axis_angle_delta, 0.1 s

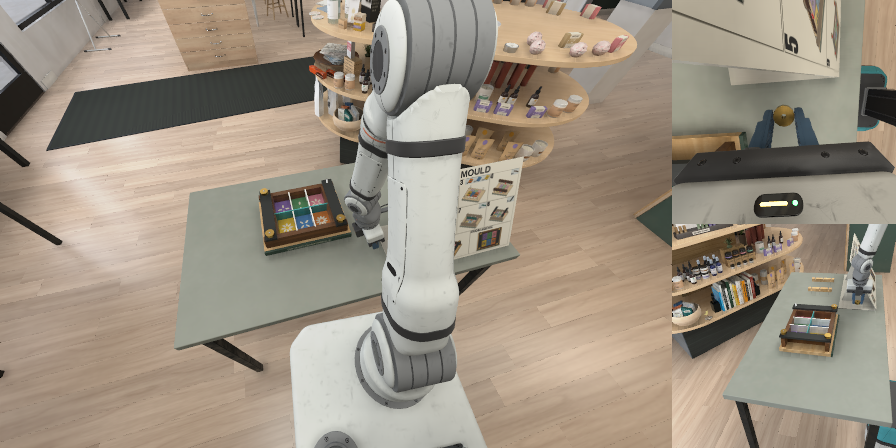R 398 -54 899, 3 -24 -97, -99 -10 0, 27. Base. Camera -4 137 1563, 59 -11 -80, -18 -98 0

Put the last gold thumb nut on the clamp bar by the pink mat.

position: 1.7 1.1 3.7; rotation: 0.00 0.00 1.00 14.0; gripper: 0.0
base: 0.0 0.0 0.0
